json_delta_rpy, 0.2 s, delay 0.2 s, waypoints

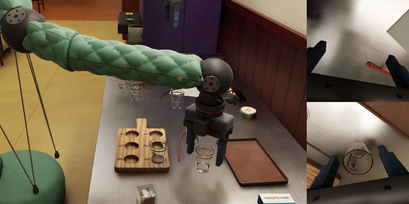R 654 -978 46, 0 0 -100, 61 -79 0, 72. L 817 -165 207, 0 0 -100, 0 -100 0, 110. Camera 337 -1609 516, 25 87 -43, 97 -26 3

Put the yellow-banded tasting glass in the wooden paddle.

{"right": {"position": {"x": -1.4, "y": -0.7, "z": -3.1}, "rotation": {"roll": 0.0, "pitch": 0.4, "yaw": -0.1}, "grip": 0.07}, "left": {"position": {"x": 0.1, "y": 0.3, "z": -0.1}, "rotation": {"roll": -0.1, "pitch": -0.1, "yaw": 0.0}}}
